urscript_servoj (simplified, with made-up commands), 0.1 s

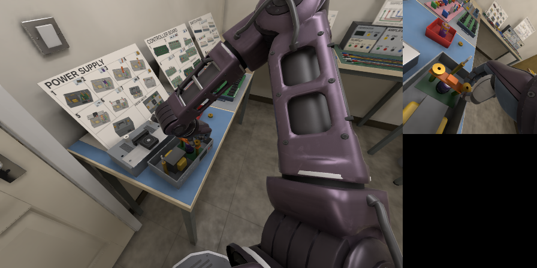R joints 132 29 -146 126 84 -77 151, 429 -208 86, 0 0 -100, 38 -93 0, 20, tips 12 22 105, 21 54 106, 5 55 105, -8 36 47, -18 35 42. Torso joints 600. Base. Head -31 46. Camera 121 -43 482, 60 -36 -72, -51 -86 0
servoj([2.3024, 0.5079, -2.5417, 2.2007, 1.4631, -1.3474, 2.6420])
rq_move(193)
set_thumb([0.012, 0.022, 0.105])
set_index([0.021, 0.054, 0.106])
set_middle([0.005, 0.055, 0.105])
set_ring([-0.008, 0.036, 0.047])
set_little([-0.018, 0.035, 0.042])
set_torso([0.600])
set_base([0.000, 0.000, 0.0000])
set_head([-0.5375, 0.7979])

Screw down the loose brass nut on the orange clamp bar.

servoj([2.3677, 0.6874, -2.5706, 2.3476, 1.1465, -1.2355, 2.2796])
rq_move(175)
set_thumb([0.012, 0.020, 0.105])
set_index([0.021, 0.057, 0.105])
set_middle([0.005, 0.058, 0.105])
set_ring([-0.008, 0.035, 0.048])
set_base([0.000, 0.000, -0.0002])
